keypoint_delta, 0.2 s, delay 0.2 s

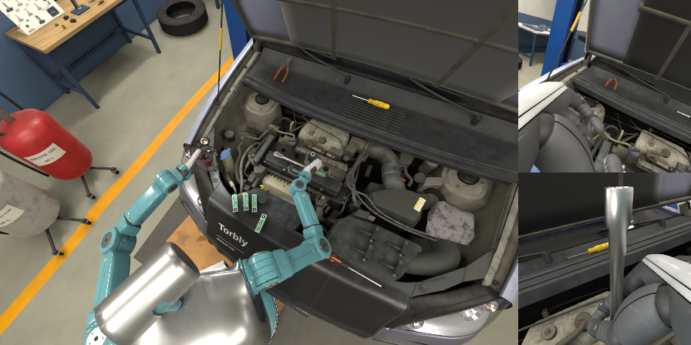R 194 1060 669, -4 41 91, 95 -28 17, 0, tips 16 39 123, 17 50 124, 6 45 63. L -221 839 521, 88 46 14, 12 7 -99, 18, tips 18 -24 107, 17 -70 108, 7 -43 74. Base. Camera 2006, -6 88 48, 100 7 0

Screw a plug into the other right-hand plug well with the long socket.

R462486584501536477500534481t500505498i501495498 L500500500500501496499500505t500500500i500500500m500499499 B500500500
